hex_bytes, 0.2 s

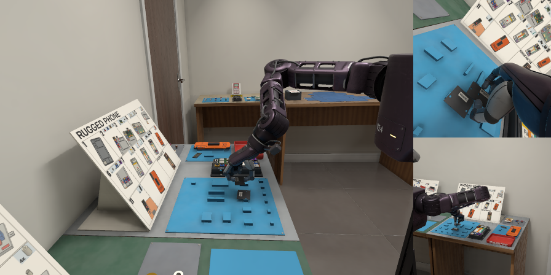R 83 368 652, 0 100 0, -100 0 9, 14, tips 14 20 91, 15 57 92, 5 37 55, -9 35 49, -18 34 45. Base. Camera 411, -1 32 95, 100 4 0

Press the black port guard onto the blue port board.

5F4758802800800800FFF800800800800800800800800800800800800800800800800800800
